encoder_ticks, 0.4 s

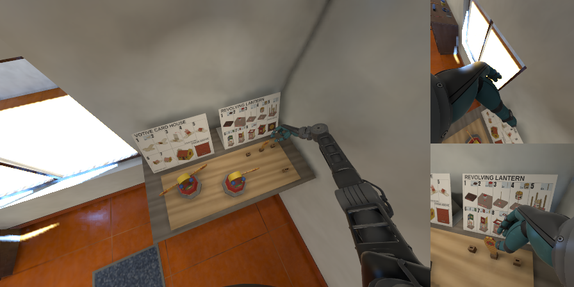R joints 31 42 -26 43 103 -59 -38, 583 -424 178, -11 57 -82, 98 18 0, 19, tips 15 30 124, 24 64 125, 6 65 125, -10 40 66. L joints 31 109 17 135 -90 89 -32, 406 346 780, 77 -34 -54, -20 -93 31, 96, tips 15 12 123, 21 -106 124, 4 -106 125, -13 -107 122. Torso joints 564. Base. Head -9 63. Camera 222 -9 928, 45 -7 -89, -15 -99 0
2404,2521,1757,2542,3224,1380,1617,19,15,30,124,24,64,125,6,65,125,-10,40,66,2405,3288,2241,3582,1028,3055,1688,96,15,12,123,21,-106,124,4,-106,125,-13,-107,122,564,0,0,2048,1951,2765

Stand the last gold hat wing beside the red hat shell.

2407,2517,1756,2536,3219,1384,1612,19,15,30,124,24,63,125,6,65,125,-10,40,66,2405,3287,2240,3582,1028,3055,1688,96,15,12,123,21,-106,124,4,-106,125,-13,-107,122,564,0,0,2048,1952,2765
